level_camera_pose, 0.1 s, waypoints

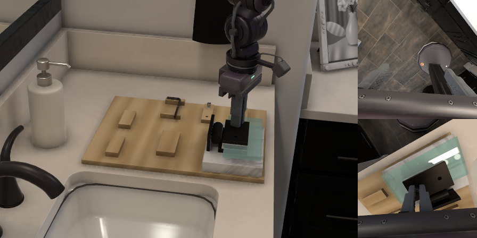R 146 616 1109, 0 100 0, -50 1 -86, 8. L 410 347 397, 0 100 0, -51 0 86, 110. Base. Camera 697, 2 49 87, 100 -3 0
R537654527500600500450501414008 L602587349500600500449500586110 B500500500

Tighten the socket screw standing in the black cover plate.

R537655527500600500405500470000
